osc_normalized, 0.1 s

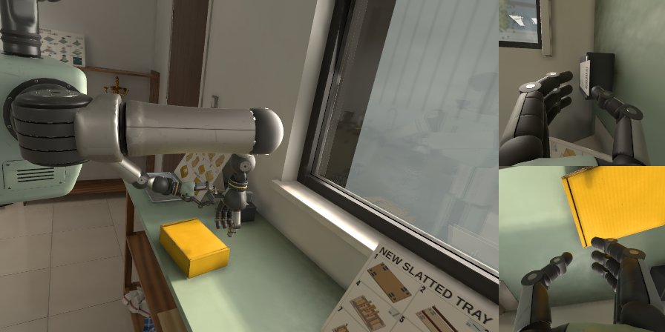R 560 -113 158, -5 5 -100, 24 97 4, 29, tips 0 -24 145, 23 23 146, 0 23 147, -23 23 146. L 721 206 99, 84 -52 -17, -14 9 -99, 29, tips 0 25 145, 23 -23 147, 0 -22 147, -23 -23 146. Base. Camera -19 -787 669, 65 69 -31, 75 -64 15

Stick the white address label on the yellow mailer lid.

[0.000, 0.000, 0.000, 0.000, 0.000, 0.000, 0.53, 0.000, 0.000, 0.000, 0.000, 0.000, 0.000, 0.000, 0.000, 0.000, 0.000, 0.000, 0.000, 0.035, -0.022, -0.030, 0.000, 0.000, 0.000, 0.66, 0.000, -0.011, 0.000, 0.000, 0.014, 0.000, 0.000, 0.014, 0.000, 0.000, 0.008, 0.000, 0.000, 0.000, 0.000]
